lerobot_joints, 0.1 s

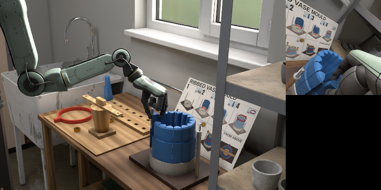R joints 44 2 107 -19 -73 20, 410 -400 225, -6 -10 -99, 39 -92 7, 9, tips 20 36 148, 21 74 150, 8 54 76, -13 52 67. Torso joints 831. Camera -701 -1155 814, 75 56 -35, 59 -80 0
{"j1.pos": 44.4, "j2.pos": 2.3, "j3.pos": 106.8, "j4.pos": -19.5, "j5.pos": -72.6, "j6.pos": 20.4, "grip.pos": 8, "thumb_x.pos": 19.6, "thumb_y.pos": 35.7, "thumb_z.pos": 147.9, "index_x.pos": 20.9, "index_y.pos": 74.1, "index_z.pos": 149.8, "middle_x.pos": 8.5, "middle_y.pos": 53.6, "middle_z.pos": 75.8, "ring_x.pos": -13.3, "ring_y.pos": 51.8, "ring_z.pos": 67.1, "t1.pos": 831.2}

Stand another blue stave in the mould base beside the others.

{"j1.pos": 42.3, "j2.pos": 2.8, "j3.pos": 106.1, "j4.pos": -23.4, "j5.pos": -73.7, "j6.pos": 25.0, "grip.pos": 0, "thumb_x.pos": 21.7, "thumb_y.pos": 54.0, "thumb_z.pos": 142.4, "index_x.pos": 23.8, "index_y.pos": 55.7, "index_z.pos": 143.7, "middle_x.pos": 8.4, "middle_y.pos": 53.4, "middle_z.pos": 75.9, "ring_x.pos": -13.3, "ring_y.pos": 51.8, "ring_z.pos": 67.0, "t1.pos": 831.3}
